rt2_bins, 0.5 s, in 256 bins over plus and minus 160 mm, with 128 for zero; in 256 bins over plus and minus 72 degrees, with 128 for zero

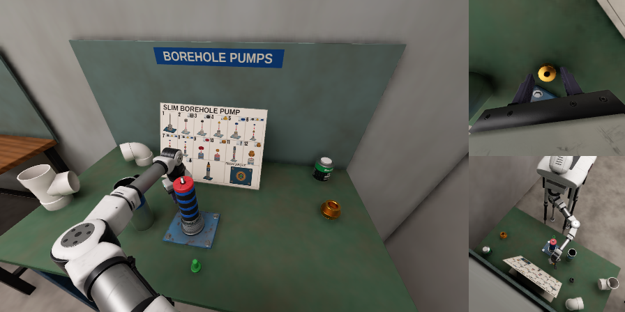R 772 288 30, 0 1 -100, 71 -70 0, 52. Base. Head 5 36. Camera 257 8 649, 81 7 -59, 9 -100 0

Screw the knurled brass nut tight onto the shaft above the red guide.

0 128 128 119 128 128 128 203 128 128 128 128 128
